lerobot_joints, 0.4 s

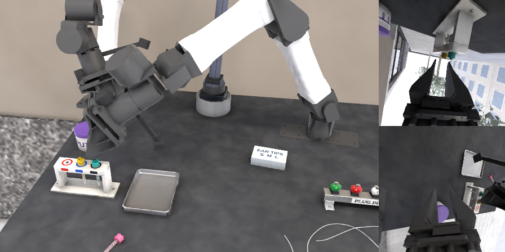R joints 10 -36 139 56 67 74, 220 -163 118, 26 45 -86, 80 40 45, 30. L joints 51 32 87 4 78 -7, 405 -170 98, 36 -77 -53, 90 43 -1, 27. Camera 1012 219 599, -81 -23 -54, -28 96 0
{"right_j1.pos": 10.3, "right_j2.pos": -36.4, "right_j3.pos": 139.3, "right_j4.pos": 56.1, "right_j5.pos": 66.8, "right_j6.pos": 74.4, "right_grip.pos": 40, "left_j1.pos": 50.8, "left_j2.pos": 31.6, "left_j3.pos": 87.1, "left_j4.pos": 4.0, "left_j5.pos": 78.0, "left_j6.pos": -7.0, "left_grip.pos": 36}

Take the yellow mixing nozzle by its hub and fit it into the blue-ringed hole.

{"right_j1.pos": 10.3, "right_j2.pos": -36.4, "right_j3.pos": 139.3, "right_j4.pos": 56.1, "right_j5.pos": 66.8, "right_j6.pos": 74.4, "right_grip.pos": 40, "left_j1.pos": 50.3, "left_j2.pos": 18.3, "left_j3.pos": 95.5, "left_j4.pos": 6.9, "left_j5.pos": 77.5, "left_j6.pos": -7.1, "left_grip.pos": 36}
